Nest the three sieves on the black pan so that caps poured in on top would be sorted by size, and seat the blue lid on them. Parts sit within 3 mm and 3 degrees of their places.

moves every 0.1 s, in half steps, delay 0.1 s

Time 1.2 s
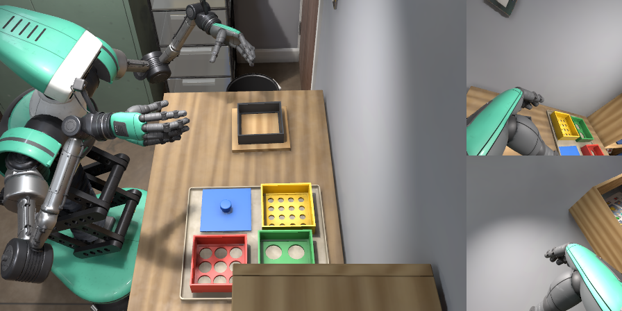C551 R457694445588513546547459422096t515488623i521606624m504606625r487607622l472604602e370752385 L487743546501529404400496498096t515512623i521394624m504394625r487393622l472396602e413798604

hold
R496492501 L498492500e497492505
R494474501500500498500e503488505 L496474501500500498500e492472510
R492454502e504474507 L494454501e486450512
R492444502e502464510 L494442501e484436512
R494444501e500458510 L496442501e486434510
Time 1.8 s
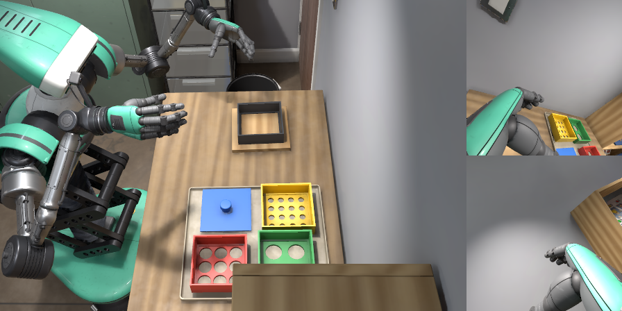C551 R456686445588512547547458422096t515488623i521606624m504606625r487607622l472604602e371747386 L486734546501529404400497498096t515512623i521394624m504394625r487393622l472396602e412789606

R500452500e496460509 L500452500e485440508
R504458499e494460508 L502460500e484446504
R504462499e491462506 L504462499e484448504
R504466499e491464506 L502468500e484450504
R506478499e486470503 L502480500e480458503
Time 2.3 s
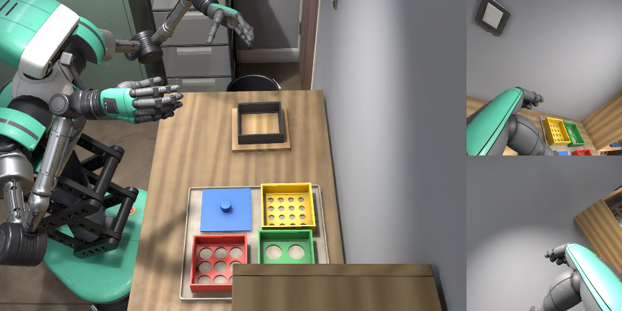C551 R456674445588512546547458422096t515488623i521606624m504606625r487607622l472604602e369737388 L487723546501529404400496498096t515512623i521394624m504394625r487393622l472396602e408774608

R506494499500500502500e493488504 L504494499500500502500e486478501
R504504499e499498502 L504504499
hold
R502498500
hold
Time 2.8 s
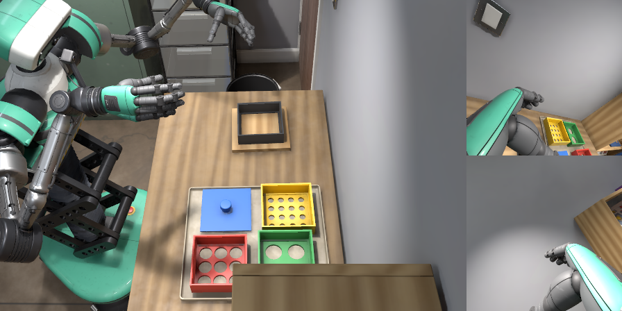C551 R458674445588513546547459422096t515488623i521606624m504606625r487607622l472604602e368735388 L488723546500529404400495498096t515512623i521394624m504394625r487393622l472396602e406772608

B500499500
B501492500
B503481500
B505469501
B506459501
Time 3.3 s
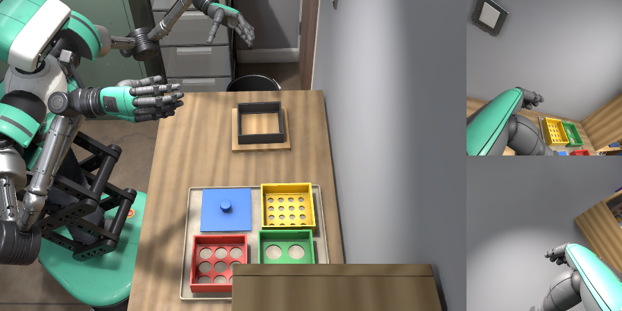C551 R457674440588513546547458422096t515488623i521606624m504606625r487607622l472604602e368735382 L487723540501528404400495498096t515512623i521394624m504394625r487393622l472396602e406771601

B508449501
B509441501
B510435502
B511432502
B511431501
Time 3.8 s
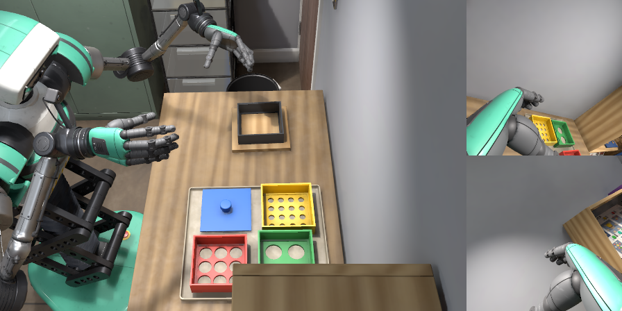C551 R456674408587513547548458423096t515488623i521606624m504606625r487607622l472604602e368735351 L486723509501529404400495497096t515512623i521394624m504394625r487393622l472396602e405771571

B511433501
B510437501
B509442501
B507450501
B506460501
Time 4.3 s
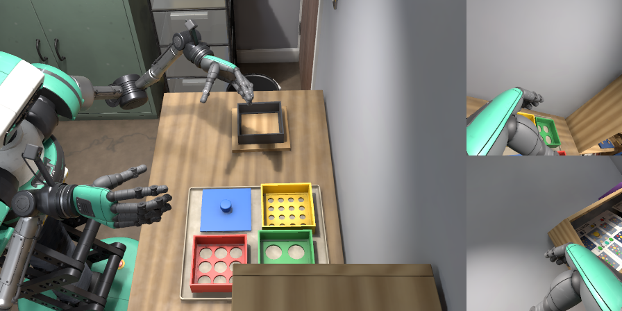C551 R456674379587513547548459423096t515488623i521606624m504606625r487607622l472604602e367735325 L485723480501529404400495497096t515512623i521394624m504394625r487393622l472396602e404771545

B505471501
B503483500
hold
hold
hold
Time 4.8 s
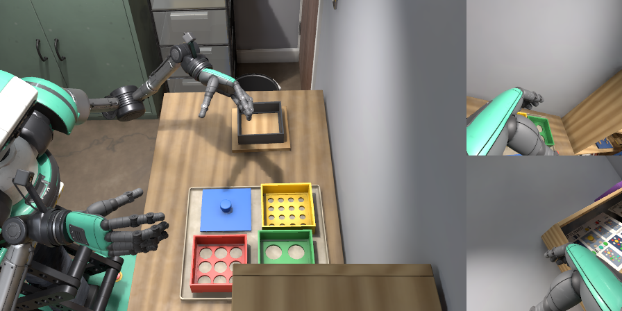C551 R456674369587513547548459423096t515488623i521606624m504606625r487607622l472604602e367735312 L485723470501529404400495497096t515512623i521394624m504394625r487393622l472396602e403771531

hold
hold
hold
hold
hold
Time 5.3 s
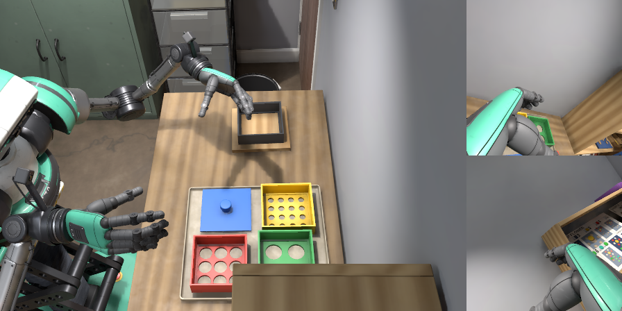C551 R456674369587513547548459423096t515488623i521606624m504606625r487607622l472604602e367735312 L485723470501529404400495497096t515512623i521394624m504394625r487393622l472396602e403771532

L520512499503490505500t500495501i500505501m500505500r500505500l500503502
L542524494506480509500t500490501i500510501m500511500r500511500l500508504
L560534492510470514500t500489501i500512501m500512500r500512500l500509505
L568540492512466516500t500487500i500512500m500512500r500512500l500508504
L572542493512464516500t500488500i500511500m500512500r500512500l501507503
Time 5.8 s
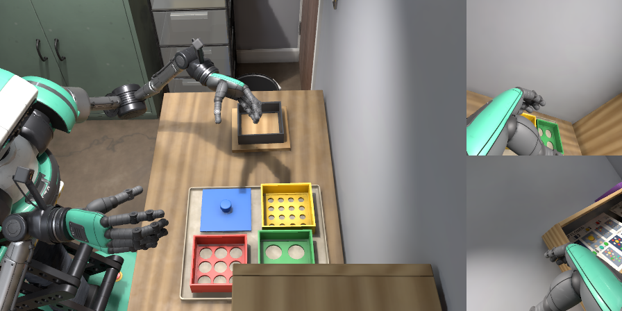C551 R456674369587513547548459423096t515488623i521606624m504606625r487607622l472604602e367735312 L494728469513534407402489482081t515502624i521406626m504405625r488404622l472404606e405770531

L572542493512464516500t500488500i500511500m500512500r500512500l501509502
L572542491512464516500t500487500i500511500m500512500r500512500l500511502
L571542489512462518500t500488500i500512500m500512500r500512500l500512500
L569544490512462518500t500490500i500512500m500512500r500512500l500512500
L564546491514462515500t500491500i500512500m500512500r500512500l500511500
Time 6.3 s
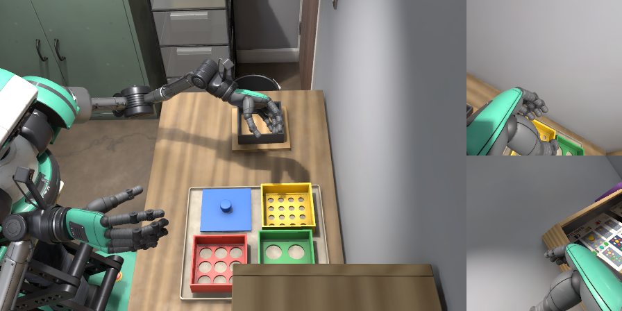C551 R456674369587513547548459423096t515488623i521606624m504606625r487607622l472604602e367735312 L514740467534547419415479452045t515483624i521423626m504423625r488423622l473420609e413766525

L552554492514464515500t500491500i500506500m500511500r500510500l500512500
L539560493512464518500t500491500i500506500m500505500r500505500l500505500
L528568495512462518500t500497500i500504500m500503500r500503500l500505500
L518572498512462516500t500499500i500501500
L506580499512464516500t500493498i500505499m500503499
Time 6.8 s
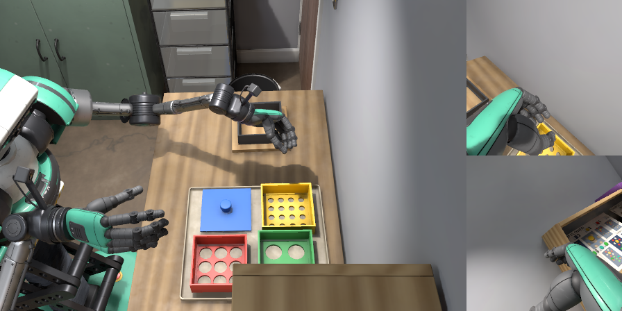C551 R456674369587513547548459423096t515488623i521606624m504606625r487607622l472604602e367735312 L525756467549561438438475425023t515473625i521435626m504435625r488434622l473432609e421763514

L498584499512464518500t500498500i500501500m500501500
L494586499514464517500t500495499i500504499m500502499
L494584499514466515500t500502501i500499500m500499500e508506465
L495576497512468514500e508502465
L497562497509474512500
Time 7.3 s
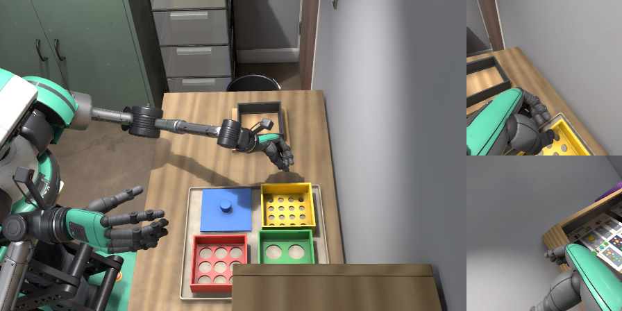C551 R456674369587513547548459423096t515488623i521606624m504606625r487607622l472604602e367735312 L525780467556575465471478407018t515470624i521437625m504436625r488435622l473433609e422766504

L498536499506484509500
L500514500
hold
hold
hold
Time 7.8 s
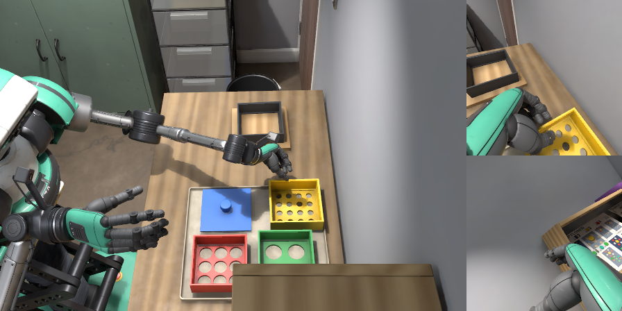C551 R456674369587513547548459423096t515488623i521606624m504606625r487607622l472604602e367735312 L525785467555578471478479405020t515471624i521436625m504436625r488435622l473433609e423766500

hold
hold
L500498500
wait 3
L518494506
L536490512498500499500
L540504513
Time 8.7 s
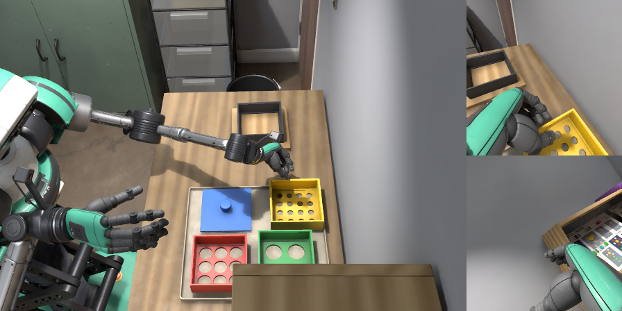C551 R456674369587513547548459423096t515488623i521606624m504606625r487607622l472604602e367735312 L529783468555578470478479405020t515471624i521436625m504436625r488435622l473433609e425764499

L531520509
L518518506
hold
hold
L498500500
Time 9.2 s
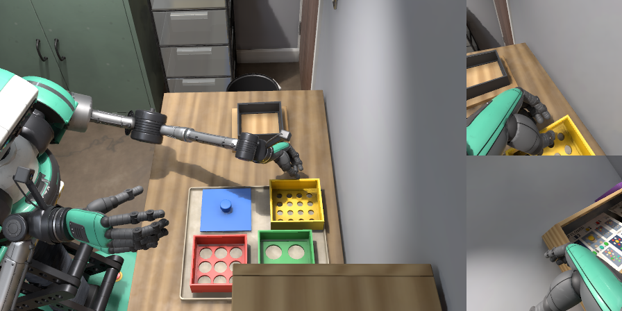C551 R456674369587513547548459423096t515488623i521606624m504606625r487607622l472604602e367735312 L533786470555578470478479405020t515471624i521436625m504436625r488435622l473433609e426762497

hold
hold
L500524500
L500548500
L498560500
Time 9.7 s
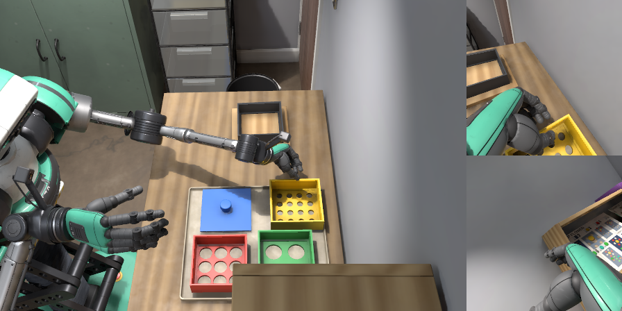C551 R456674369587513547548459423096t515488623i521606624m504606625r487607622l472604602e367735312 L533791470555578470478479405020t515471625i521436625m504436625r488435622l473433609e425764496

L500552500
L500534498
hold
L498500500
hold
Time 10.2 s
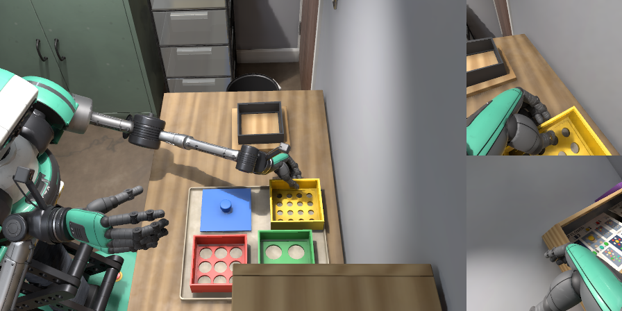C551 R456674369587513547548459423096t515488623i521606624m504606625r487607622l472604602e367735312 L533799469555577470478479405020t515471625i521436625m504436625r488435622l473433609e424766496

Lt500492500i500506500m500506501r500506500l500507500
Lt502484498i500508499m500509498r499506501
Li500509498m500510497r500506501l500506500
Li500510497m500511495r500506500
Lt501489497i500511497m501511495
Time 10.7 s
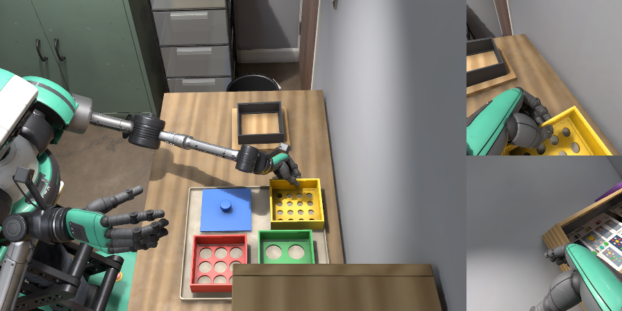C551 R456674369587513547548459423096t515488623i521606624m504606625r487607622l472604602e367735312 L533799470555578470478479405003t516461624i521443625m504443624r487441623l472440609e424766496

Lt502484494i500511496m501511494r501506498
Lt502478491i499512495m501511493r501508497
Lt502474489m500511493r501510496
Lt502473488i498512495r501511495
Lt501472487r501511495
hold
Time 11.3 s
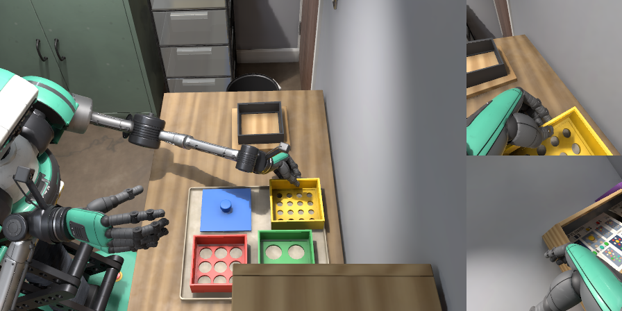C551 R456674370587513547548458423096t515488623i521606624m504606625r487607622l472604602e367735312 L533799470556578470478479405001t515462625i521446624m503446622r487445622l472440609e424766496

hold
L499496496
L499492496
L499476496
L499458494
L500440498
L498432500e513476509
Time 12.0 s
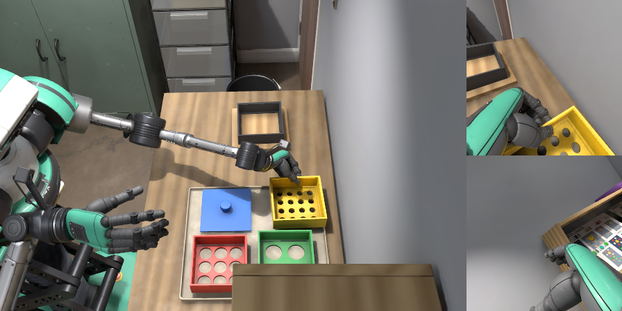C551 R456674369587513547548459423096t515488623i521606624m504606625r487607622l472604602e367735312 L533792469555578470478479405001t516462625i521445624m503447622r487449620l472440609e425765496

L500438502t499487495i499510496r501492503
L500454502t500482493m502509495r501489504
L500476500t501478490m502508496r501488504
L498488499t502472488i500508497r500497501
Lt503471487i500507497r499504499
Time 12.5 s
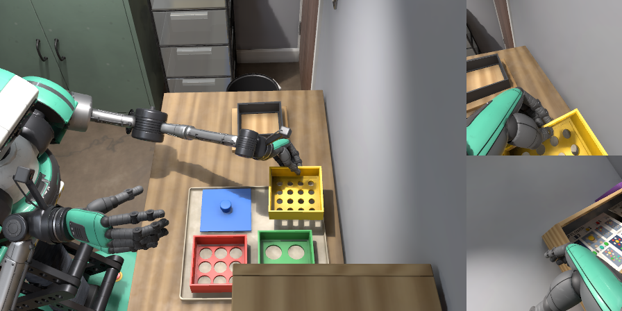C551 R456674369587513547548459423096t515488623i521606624m504606625r487607622l472604602e367735312 L533782469555578470478479405002t514463625i521447624m504445623r488438624l472440609e427761497

Lt503471487r499506498
L499498506
L492496527498498500500
L483496551496498501500
L474494582495498503500
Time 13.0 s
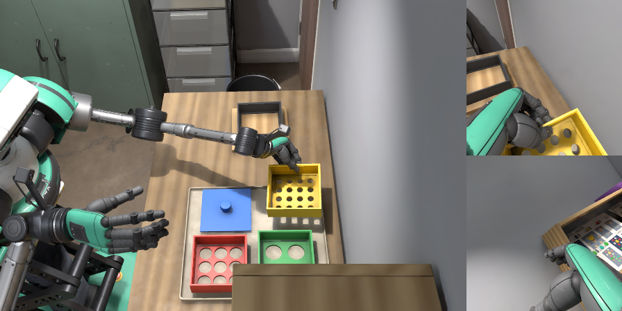C551 R456674369587513547548459423096t515488623i521606624m504606625r487607622l472604602e367735312 L532782473555578470479479405001t514461624i522446624m504444623r487443622l472440609e426762498

L469494602495498505500
L465492613493496506500
L465492613493498506500e465504578
L465492613495498505500e463498577
L463492614495496505500
